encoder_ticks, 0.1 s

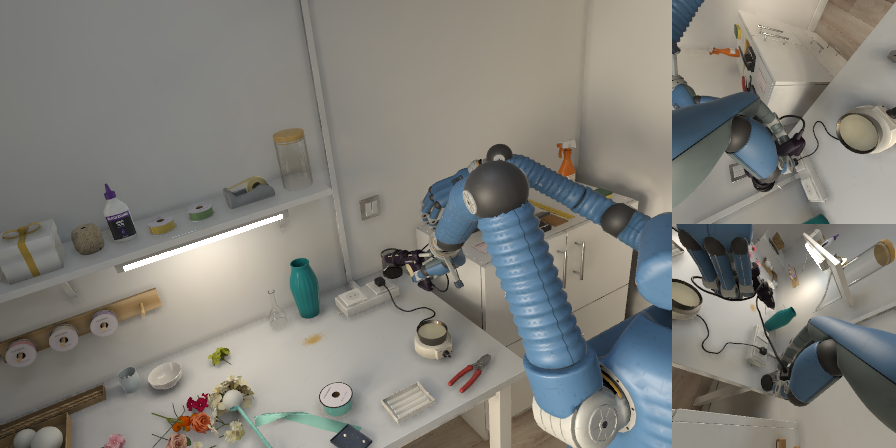R joints 88 19 126 68 78 72 144, 874 -38 272, 41 2 -91, 27 95 15, 28, tips 27 47 198, 37 100 199, 7 103 199, -22 97 194. L joints 164 7 15 119 -16 1 -71, 696 171 229, 66 34 -67, -26 94 22, 25, tips 27 -49 197, 37 -103 200, 7 -97 200, -22 -91 193. Torso joints 59. Camera -441 898 1082, 84 -34 -43, -44 -89 -15
3054,2263,3484,2819,2938,2864,3685,28,27,47,198,37,100,199,7,103,199,-22,97,194,3912,2123,2224,3400,1868,2059,1239,25,27,-49,197,37,-103,200,7,-97,200,-22,-91,193,59

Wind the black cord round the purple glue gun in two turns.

3052,2259,3481,2814,2937,2862,3690,13,30,84,186,37,79,193,7,91,195,-22,97,194,3916,2097,2216,3400,1871,2054,1243,10,30,-83,185,37,-81,192,8,-84,194,-22,-88,192,59
